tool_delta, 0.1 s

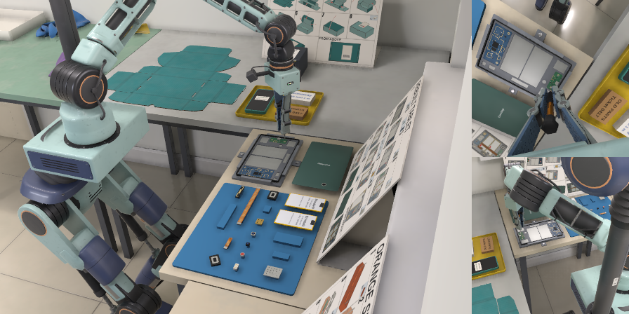R 73 795 1292, 0 100 -1, -40 1 92, 11. Base. Camera 1642, -4 57 82, 100 8 0

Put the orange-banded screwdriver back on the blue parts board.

R500500499500500500495 B500500500
